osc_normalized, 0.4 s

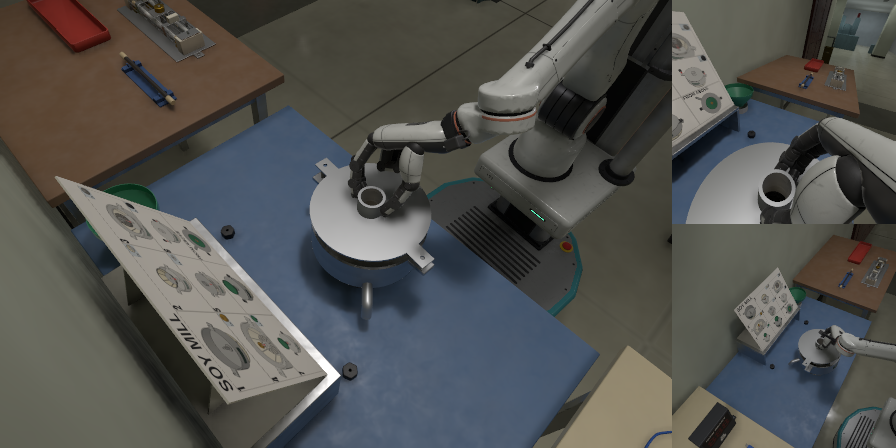R 623 -72 201, 43 9 -90, 17 -99 -1, 44, tips 25 32 176, 33 99 178, 9 96 177, -14 61 79, -31 60 73. Base. Camera 1032 284 888, -37 -42 -83, -78 62 4

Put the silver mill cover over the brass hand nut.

[-0.019, -0.002, -0.023, -0.020, -0.017, 0.083, 0.57, -0.008, -0.001, 0.001, 0.000, 0.000, 0.000, 0.000, 0.000, 0.000, 0.000, 0.000, 0.000, 0.000, 0.000, 0.000, 0.000, 0.000, 0.000]
